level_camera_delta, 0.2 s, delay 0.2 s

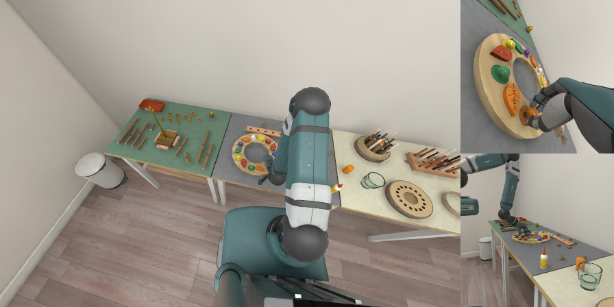R 227 829 440, 28 93 24, -23 -18 96, 17, tips 15 30 125, 24 62 125, 6 63 126. Base. Camera 873, 0 85 53, 100 0 0

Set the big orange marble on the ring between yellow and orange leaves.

R501508501500500500507t500495500i500504501m500504500 B500500500
